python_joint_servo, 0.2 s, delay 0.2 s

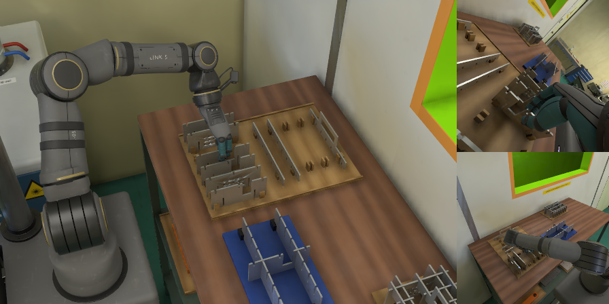R joints 91 -43 113 96 5 81 112, 395 167 63, 0 -1 -100, 0 -100 1, 11, tips 13 28 105, 18 51 106, 4 51 105. Torso joints 492. Base. Camera 116 -702 1015, 22 65 -72, 95 -32 0
arm.servo_j([1.583, -0.757, 1.972, 1.682, 0.092, 1.413, 1.952])
arm.gripper.move(0.011)
arm.move_thumb(0.013, 0.028, 0.105)
arm.move_index(0.018, 0.051, 0.106)
arm.move_middle(0.004, 0.051, 0.105)
torso.move(0.492)
base.move(0.000, 0.000, 0.000)

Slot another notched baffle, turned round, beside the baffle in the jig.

arm.gripper.move(0.000)
arm.move_thumb(0.013, 0.034, 0.105)
arm.move_index(0.018, 0.045, 0.106)
arm.move_middle(0.004, 0.046, 0.105)
